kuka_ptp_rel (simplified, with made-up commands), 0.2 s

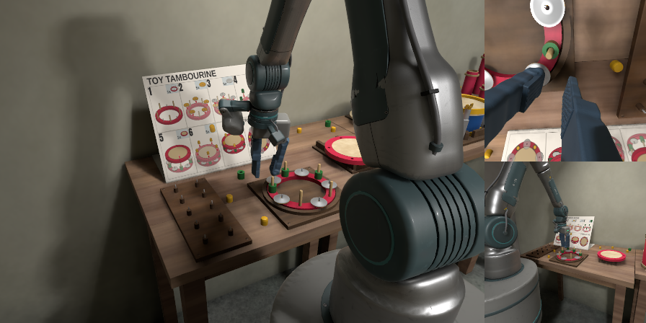R joints -4 22 125 3 27 12, 479 39 62, 10 3 -99, 17 98 5, 27. Torso joints 45. Camera -230 273 491, 85 -23 -48, -27 -96 -1

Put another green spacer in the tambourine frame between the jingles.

PTP_REL {A1 -1.33, A2 4.29, A3 -7.42, A4 0.16, A5 5.03, A6 5.47}
